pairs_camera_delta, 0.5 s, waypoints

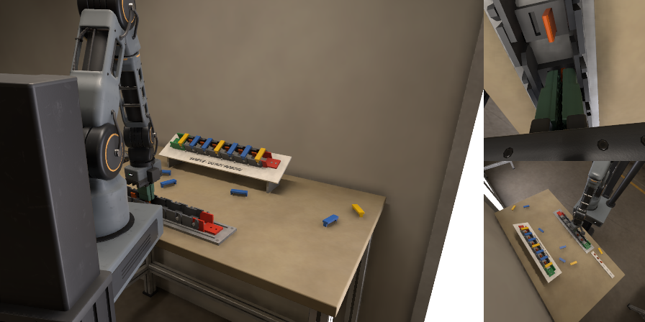R -283 101 1037, 0 92 39, 50 -34 80, 3. Base. Camera 489, 3 -95 -33

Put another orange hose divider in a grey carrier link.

position x=+0 y=+0 z=+0 rotation rx=-0.1 ry=+0.0 rz=-0.1 grip=+15
